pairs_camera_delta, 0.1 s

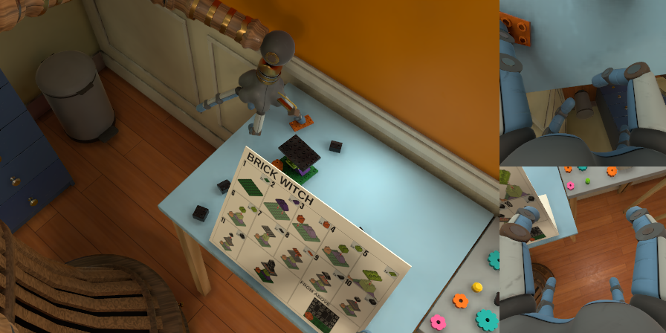R 189 406 872, 47 27 84, -14 96 -23, 195, tips 0 -110 179, 109 0 179, 0 109 179, -109 0 179. L 4 -138 1429, -22 50 84, 2 86 -50, 52, tips 0 36 166, 144 0 159, 0 -36 166, -146 0 158. Base. Camera 1198, -2 -51 -86

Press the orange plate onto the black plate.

R: position x=+0 y=+0 z=+0 rotation rx=+0.1 ry=+0.0 rz=+0.0 | L: position x=-14 y=+2 z=+2 rotation rx=-0.1 ry=-0.3 rz=+0.2 grip=+1 thumb thumb_x=+0 thumb_y=+0 thumb_z=+1 index index_x=+2 index_y=+0 index_z=-2 middle middle_x=+0 middle_y=+0 middle_z=+0 ring ring_x=+0 ring_y=+0 ring_z=+0
